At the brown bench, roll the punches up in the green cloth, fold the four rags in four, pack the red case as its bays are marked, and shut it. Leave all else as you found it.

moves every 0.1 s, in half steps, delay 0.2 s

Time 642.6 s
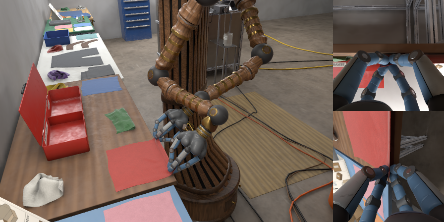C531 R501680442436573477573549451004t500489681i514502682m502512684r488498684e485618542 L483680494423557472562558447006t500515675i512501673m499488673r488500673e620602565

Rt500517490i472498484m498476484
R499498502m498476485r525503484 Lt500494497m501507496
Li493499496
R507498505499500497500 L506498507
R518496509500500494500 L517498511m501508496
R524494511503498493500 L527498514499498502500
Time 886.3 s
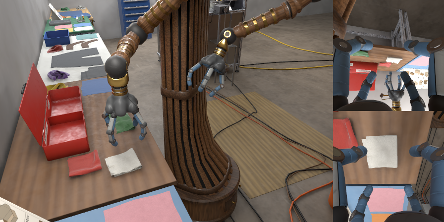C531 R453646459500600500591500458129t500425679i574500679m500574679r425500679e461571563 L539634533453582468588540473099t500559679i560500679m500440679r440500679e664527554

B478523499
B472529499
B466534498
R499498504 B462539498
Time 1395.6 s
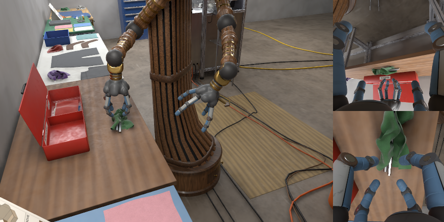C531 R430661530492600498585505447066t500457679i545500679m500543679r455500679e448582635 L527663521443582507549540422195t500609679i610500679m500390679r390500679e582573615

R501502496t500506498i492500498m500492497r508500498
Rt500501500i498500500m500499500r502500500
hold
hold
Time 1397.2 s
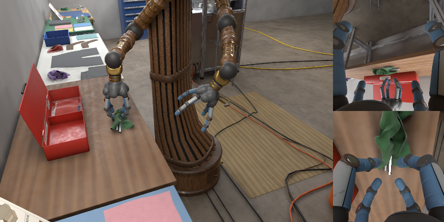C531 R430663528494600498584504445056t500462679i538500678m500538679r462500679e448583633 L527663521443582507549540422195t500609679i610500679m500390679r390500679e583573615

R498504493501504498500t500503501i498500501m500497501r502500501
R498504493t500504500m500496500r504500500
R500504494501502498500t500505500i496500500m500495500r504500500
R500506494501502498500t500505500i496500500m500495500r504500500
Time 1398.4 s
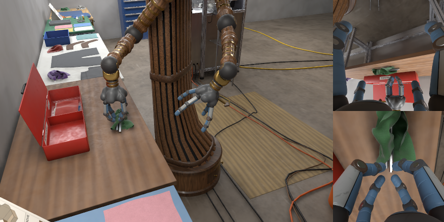C531 R430666522498600500580501440024t500479679i524500679m500522679r476500679e448586625 L527663521443582507549540422195t500609679i610500679m500390679r390500679e583574615

R499504491t500505500i495500500m500494500r505500500
R500504494501502498500t500505500i494500500m500495500r505500500
R501508496501502498500i494500500m500496499r506500500
R501514498t500502499i496500498m500496498r503500498
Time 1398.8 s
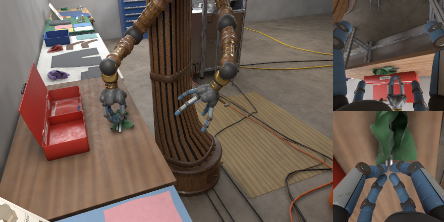C531 R429668520500600500579500438012t500484679i519500679m500516680r481500679e448587623 L527663521443582507549540422195t500609679i610500679m500390679r390500679e583574615

R500520500t500506497i492500495m500491495r508500495
R499522502t500501500i498500500m501500500r502500500
R501522503t500499501m500501501
R501520503
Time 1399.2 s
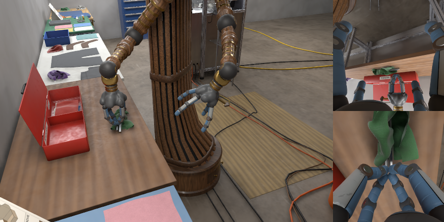C531 R430671519501600500578499438002t500489678i513500678m500511678r487500678e449588621 L527663521443582507549540422195t500609679i610500679m500390679r390500679e583574615

R501516503
R499506502
hold
hold
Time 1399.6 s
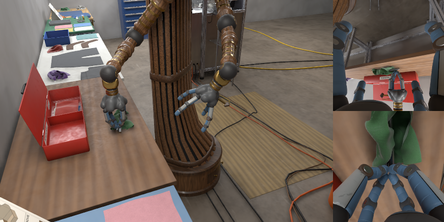C531 R430676519501600500578500437005t500488679i513500680m500512679r486500680e450589620 L527663521443582507549540422195t500609679i610500679m500390679r390500679e583574615

hold
R501502503e507506494
R501504503
R499506502
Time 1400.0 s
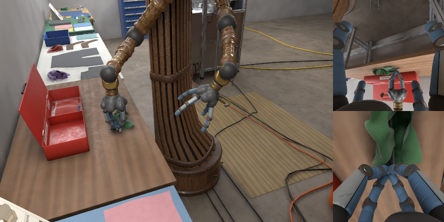C531 R430676519500600500578500438005t500488679i513500680m500512679r486500680e450589620 L527663521443582507549540422195t500609679i610500679m500390679r390500679e583574615

R499506502
R499506502
R499504502r502500499
R501504496
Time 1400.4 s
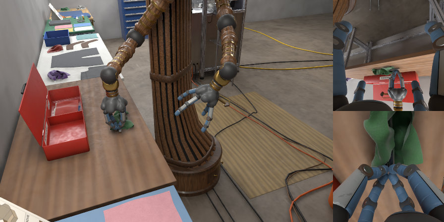C531 R430677519501600500578500438005t500488679i513500680m500512679r487500680e451590620 L527663521443582507549540422195t500609679i610500679m500390679r390500679e582573615

R504504489r502500499
R506504485
R506504483
R508502479i498501499
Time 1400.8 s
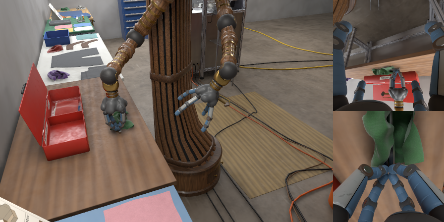C531 R430678517500600500578500437005t500488679i513499679m500512679r487500680e450590618 L527663521443582507549540422195t500609679i610500679m500390679r390500679e582573615

R508502473t500501499
R509502471500498500500
R509502469500496500500
R509502469i498501499
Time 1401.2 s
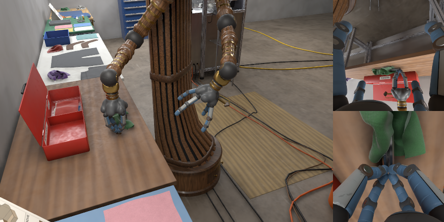C531 R431678512500600500578500438005t500488679i513500679m500512679r487500679e450590614 L527663521443582507549540422195t500609679i610500679m500390679r390500679e582573615

R509502471497498501500
R511500472
R510498474498498499500i499500499
R506498485
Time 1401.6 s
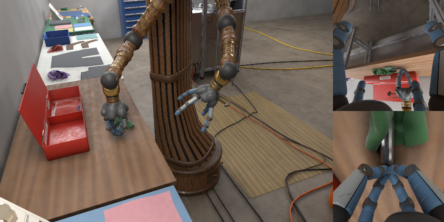C531 R433679505500600500580500439005t500488679i512500679m500512680r487500679e449590608 L527663521443582507549540422195t500609679i610500679m500390679r390500679e583573615

R501498496i499500500
hold
hold
hold
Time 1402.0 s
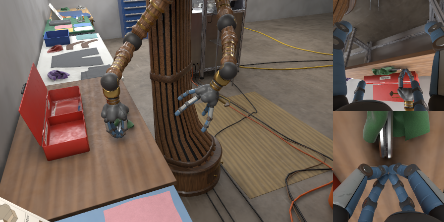C531 R434678502501600500580500440005t500488679i513500679m500512680r487500679e448590604 L527663521443582507549540422195t500609679i610500679m500390679r390500679e583573615

hold
R499498502497500501500t500498500i501500499m500502499r499500499
R499496502496500500500i502500499r498500499
R499496504496500499500t500496500i504500499m500504499r496500499
R499496504496500499500i502500500m500503500r498500500
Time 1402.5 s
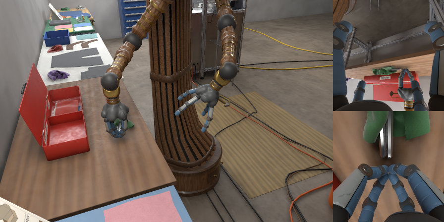C531 R434678502500600499580499440006t500487679i513500679m500513679r487500679e448591605 L527663521443582507549540422195t500609679i610500679m500390679r390500679e583573615

R499496504494500500500t500495500i505500500m500505500r495500500
R499494504t500497500i503500500r497500500
R499494504496500499500t500495500i506500500m500505500r494500500
R497496501494500498500t500497500i503500501r497500501
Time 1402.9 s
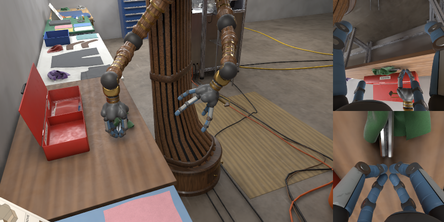C531 R433678502501600496580497440014t500483679i516500679m500517678r484500678e449591607 L527663521443582507549540422195t500609679i610500679m500390679r390500679e583573615

R497496503t500495500i506500501m500506501r494500501
R499496504496500500500t500497500i503500500m500503500r497500500
R499494504494500500500t500495500i506500500m500505500r494500500
Rt500498500i503500500m500502500r497500500
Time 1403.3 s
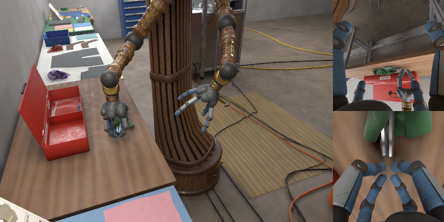C531 R433677502502600493580494440024t500478679i522500679m500522678r478500679e450591609 L527663521443582507548540422195t500609679i610500679m500390679r390500679e583573615

R499496504496500499500t500495500i506500500m500506500r494500500
R499496502496500499500t500497500i503500500m500503500r497500500
R499496504494500500500t500494500i506500500m500506500r494500500
R499496504494500500500t500497500i503500500m500503500r497500500
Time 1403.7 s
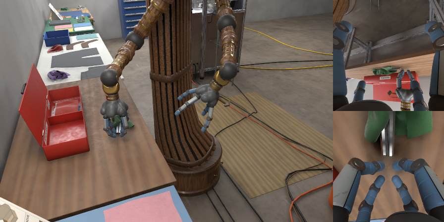C531 R433676502502599489580492440033t500474679i527500679m500526678r473500679e451591612 L527663521443582507548540422195t500609679i610500679m500390679r390500679e583573615

R499494504t500495500i506500500m500506500r494500500
R499494502496500499500t500497500i503500500m500503500r497500500
R497496503494500500500t500494500i506500500m500506500r494500500
R499496504t500497500i503500500m500503500r497500500
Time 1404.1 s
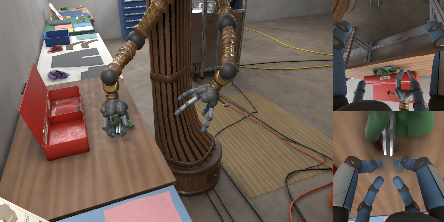C531 R433676502502599486580490441044t500468679i532500679m500531678r468500679e452592614 L527663521443582507548540422195t500609679i610500679m500390679r390500679e583573615

R499494504496500499500t500495500i506500500m500506500r494500500
R499496502494500498500t500497500i503500500m500504500r497500500
R497496503494500500500t500495500i506500500m500506500r494500500
R498496506496500500500t500496500i504500500
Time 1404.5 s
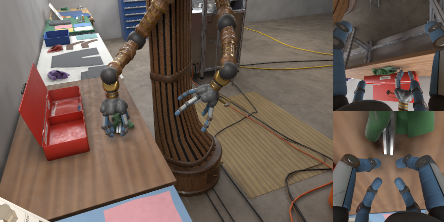C531 R432675502503598482580487441054t500463679i537500679m500537678r463500679e452592616 L527663521443582507548540422195t500609679i610500679m500390679r390500679e583573615

R497500514
R499504521
R497506526
R495504524e510504512
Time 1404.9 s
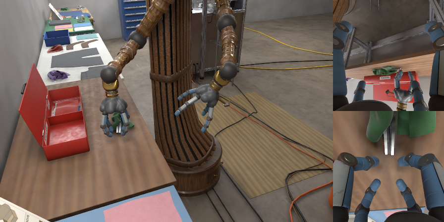C531 R432675503503598479580485442065t500457679i542500679m500542678r457500679e454592619 L527663521443582507548540422195t500609679i610500679m500390679r390500679e583573615

R498506516
R501508509
R500510504
R499510504
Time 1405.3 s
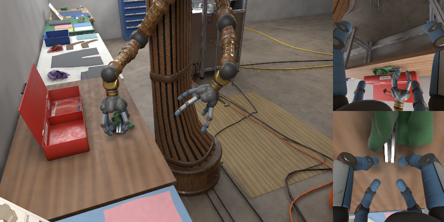C531 R431676507503598479580485442066t500457679i543500679m500542678r457500679e456593622 L527663521443582507548540422195t500609679i610500679m500390679r390500679e582573615

R499510504
R499508504t500502500i498500500m500498500r502500500
R500504504t500502499i496500499m500497499r503500499
R500500504t500506498i490500497m500491497r509500497
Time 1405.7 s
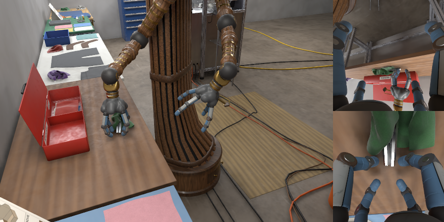C531 R431679508503598479580485442066t500457679i543500679m500542678r457500679e456593622 L527663521443582507549540422195t500609679i610500679m500390679r390500679e582573615

R500498504t500503500i497500500m500497500r503500500
R500498506t500502500i497500500m500498500r503500500
R500500506t500498502i502500502m500503502r498500502
R500500506t500503501i497500501m500498501r502500501
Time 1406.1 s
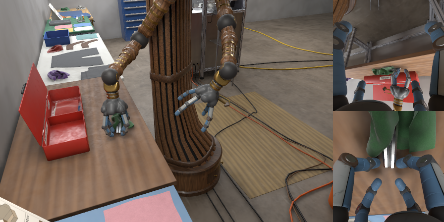C531 R431680508503598479580485442055t500462677i536500677m500537677r463500677e456593622 L527663521443582507549540422195t500609679i610500679m500390679r390500679e582573615

R500500506r503500501
Rt500505500i495500500m500496500r504500500
R500500506t500505500i496500500m500496500r505500500
Rt500505500i495500500m500496500r505500500
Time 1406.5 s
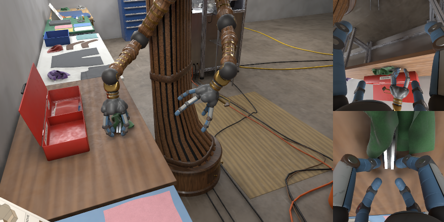C531 R431680509503598479580485442053t500464679i535500679m500537679r463500679e457593623 L527663521443582507549540422195t500609679i610500679m500390679r390500679e582573615

R498498506t500504500m500496500r505500500
R500498506t500500499i500499500m500496500r505500500
R500500506t500499499i501499499m500496500r504500500
R500500506t500501500i498499499m500498500r501500500
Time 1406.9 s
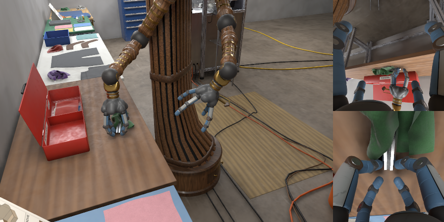C531 R431680510503598479580485442044t500469679i531501679m500532679r469500679e457593624 L527663521443582507549540422195t500609679i610500679m500390679r390500679e582573615

Rt500506498i492499497m500495497r505500497
Rt500511496i484499494m500488494r512500494
Rt500515493i478499489m500482490r519500490
Rt500510495i485498493m500490495r511500494
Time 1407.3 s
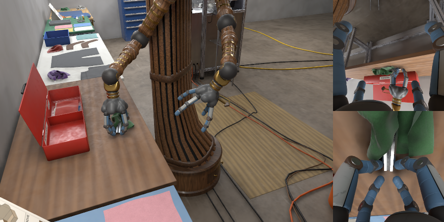C531 R431680511503598479580485442039t500469679i530501679m500528678r473500678e457593624 L527663521443582507549540422195t500609679i610500679m500390679r390500679e582573615

Rt500507497i487496493m500495498r505500497
Rt500507497i487494493r501500500
Ri486494492m500498499r502500499
Rt500507496
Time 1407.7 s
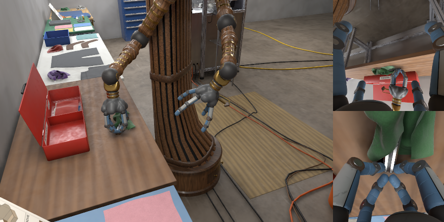C531 R431680511503598480580486442018t500476676i523506676m500514671r488500670e457593624 L527663521443582507549540422195t500609679i610500679m500390679r390500679e582573615

Rt500506497i487493494m500499500r501500500
Ri489493495m500501501r499501501
Rt500505498i490493495m500502501r498501501
Rt500504498i491493495m500502501
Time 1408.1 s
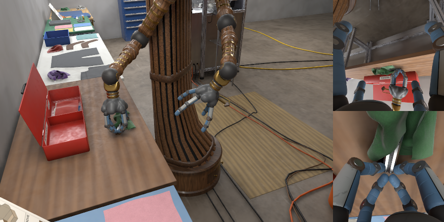C531 R431680511503598480580486442017t500477676i522507675m500513670r489499670e457593624 L527663521443582507549540422195t500609679i610500679m500390679r390500679e582573615

Rt500503498i493493496m500503501r497500501
R501500496
R502500490m500502501r498500501
R503500486t500505498i491493495m500499500r501500500
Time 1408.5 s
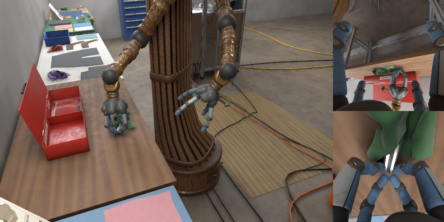C531 R431680511503598479580486442019t500476676i522507676m500515672r487500671e457593624 L527663521443582507549540422195t500609679i610500679m500390679r390500679e582573615

R504500484t500507497i488493494m500496498r504500498
R505500481
R507500477498500499500
R505500474t500506497i490493494m500499500r501500500
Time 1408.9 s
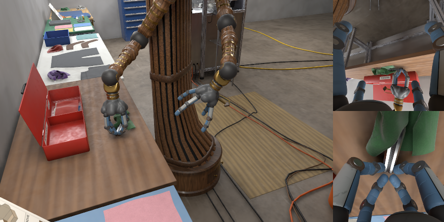C531 R431680507503598480580486442019t500476676i521507676m500515671r487500671e456593622 L527663521443582507549540422195t500609679i610500679m500390679r390500679e582573615

R505500474i491493495m500501501r499500501
R505500474t500505498i492492495m500502501r498500501
R507500475t500504498i492492496r498500501
R507500475i493492496r498500501
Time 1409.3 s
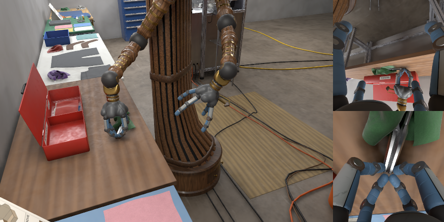C531 R433680501503598479580485442018t500477675i521508675m500514671r488500671e455594617 L527663521443582507549540422195t500609679i610500679m500390679r390500679e582573615

R505500474m500501500
R505500474
R505500476t500505498i491493496m500499500r501500500
R503500486t500506498i490493495m500498499r502500499
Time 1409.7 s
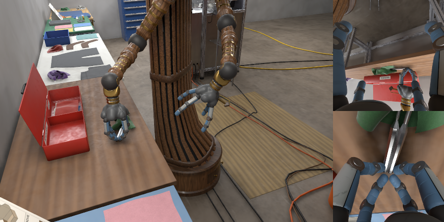C531 R434680495503598480580485442020t500476675i521507675m500516672r486500672e454594611 L527663521443582507549540422195t500609679i610500679m500390679r390500679e582573615

R501500496
Rr501500499
Rt500505498i492493496m500501501r499500501
R503500499t500503498i493493496m500503501r497500501
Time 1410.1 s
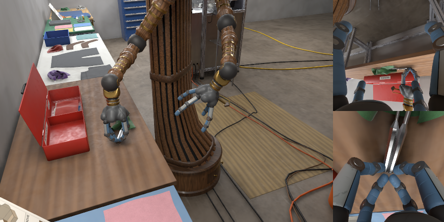C531 R434680493503598479580485442018t500477676i521507676m500514671r488500671e454594608 L527663521443582507548540422195t500609679i610500679m500390679r390500679e582573615

R507500488500498500500i494493497m500503502r497500502
R511500476500496500500t500503499i495493497m500503502r497500502
R513500471498496499500t500504498i493493496m500501500r499500500
R514500469498496499500t500505498i492493496m500498499r502500499
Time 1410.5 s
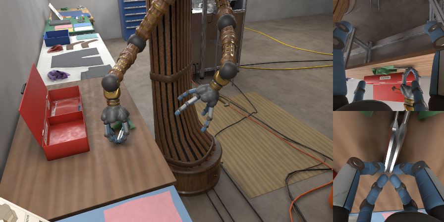C531 R435680491503598480580486442021t500476676i521507676m500517673r485500672e453594607 L527663521443582507549540422195t500609679i610500679m500390679r390500679e582573615

R514500469498494499500m500498499r502500499
R513500471i491494495m500498499r502500499
R513500471500496500500
R515500471500494500500e501500464
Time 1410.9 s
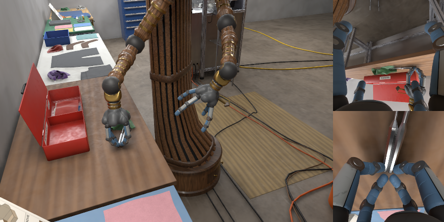C531 R438680484504598479583485445020t500476676i522506676m500516672r486500672e452594601 L527663521443582507549540422195t500609679i610500679m500390679r390500679e582573615

R515500471m500501500r499500500
R516500470498496499500i492493496
R516500470498496499500
R515500471498496499500i491493495m500499500r501500500
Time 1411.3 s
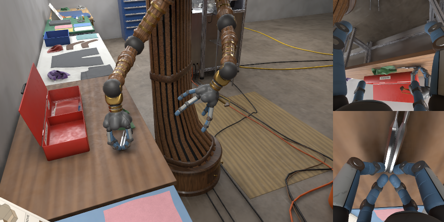C531 R441680477505598480584486448020t500476676i521507675m500516672r486500672e452593594 L527663521443582507549540422195t500609679i610500679m500390679r390500679e583573615

R515500471498494499500t500506497r502500499
R515500471i490493495m500498499
R516500470498496499500
R516498470498494499500i491493495
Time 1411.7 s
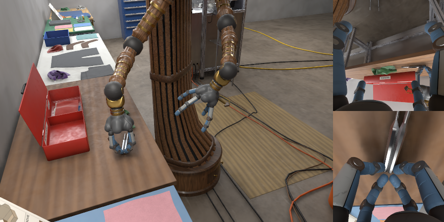C531 R445680470505598480586485451020t500476676i521507675m500515672r487500671e451592588 L527663521443582507549540422195t500609679i610500679m500390679r390500679e583573615

R515498471m500501500r499500500
R515498471500496500500
R515498471500496500500i491493495m500500501r500500501
R514498473498496499500i491496495r501500500
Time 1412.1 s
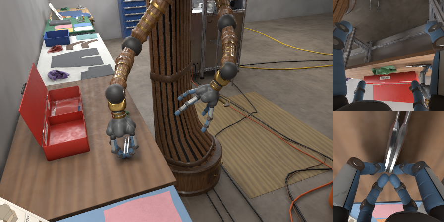C531 R448680463506598480588485454019t500476676i521507675m500515671r487500671e450591581 L527663521443582507549540422195t500609679i610500679m500390679r390500679e583573615

R508498484t500503499i495496497m500503502r497500502
R502498494t500497502i504496501m500511505r488500505
R501496498t500492503i510496503m500516506r482500507
Rt500492503i511496504m500513505
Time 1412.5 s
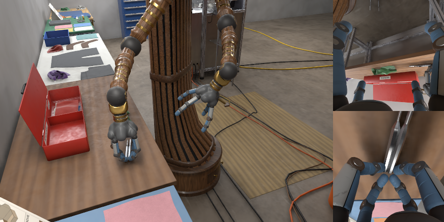C531 R451680458507598480589485456020t500476676i521507675m500516673r486500672e450589575 L527663521443582507549540422195t500609679i610500679m500390679r390500679e583573615

R501498498t500490502i512494503m500510503r488500503
Rt500495501i506496501m500505501r495500501
R501496498t500495500i508496500m500506500r494500500
Rt500499500i505498500m500504500r497500500
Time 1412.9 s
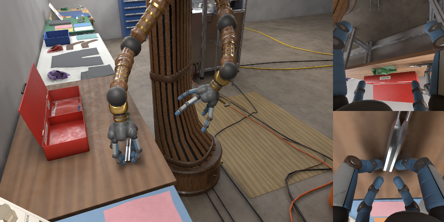C531 R451680457507598480589485456046t500466679i533501679m500532679r468500679e450589574 L527663521443582507549540422195t500609679i610500679m500390679r390500679e583573615

R502496501t500496500i506499500m500506500r494500500
R502492501t500497500i501501500m500504500r496500500
R499476502t500495500i503501500m500505500r494500500
R497460507t500497500i501501500m500503500r497500500
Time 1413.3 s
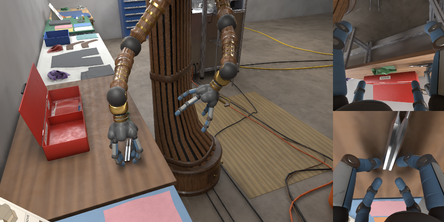C531 R451679456507598480589485456056t500462679i540499679m500538678r463500679e450589573 L527663521443582507548540422195t500609679i610500679m500390679r390500679e583573615

R496454511500498500500t500495500i505500500m500505500r495500500e492494505
R496456509
R497472507
R499490504
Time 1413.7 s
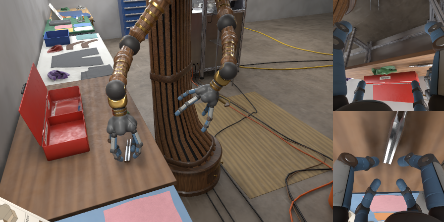C531 R451671457507598480589485457066t500457679i543500679m500543678r457500679e448588575 L527663521443582507548540422195t500609679i610500679m500390679r390500679e583573615

R499498502
hold
hold
hold
